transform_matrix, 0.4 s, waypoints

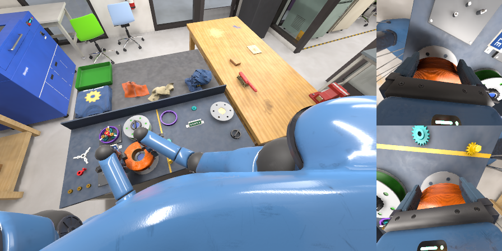R 418 130 110, 0 -2 -100, -96 -27 1, 94. L 368 310 112, 0 1 -100, 96 27 0, 94. Base. Camera 94 -18 913, 46 -14 -88, -29 -96 0
right matrix: 0.270 -0.963 -0.001 0.418 -0.963 -0.270 -0.018 0.130 0.017 0.006 -1.000 0.110; gripper: 0.094
left matrix: -0.266 0.964 -0.004 0.368 0.964 0.266 0.013 0.310 0.013 -0.001 -1.000 0.112; gripper: 0.094
base: 0.000 0.000 0.000

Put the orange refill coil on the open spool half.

right matrix: 0.269 -0.963 0.004 0.416 -0.963 -0.269 -0.004 0.141 0.005 -0.003 -1.000 0.072
left matrix: -0.272 0.962 0.001 0.370 0.962 0.272 0.000 0.302 0.000 0.001 -1.000 0.072
